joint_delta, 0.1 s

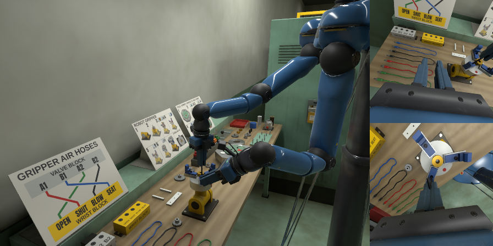R joints -43 57 31 0 -89 -95, 550 222 1065, 0 0 -100, -67 -74 0, 4. L joints 45 -2 116 43 -79 130, 493 419 1099, 81 -14 -57, -17 -98 0, 20. Torso joints 832. Base. Camera 347 1181 1542, 26 -92 -29, -96 -27 -3

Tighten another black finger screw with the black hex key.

R500499499500502780496 L500501499500500500500 B500500500
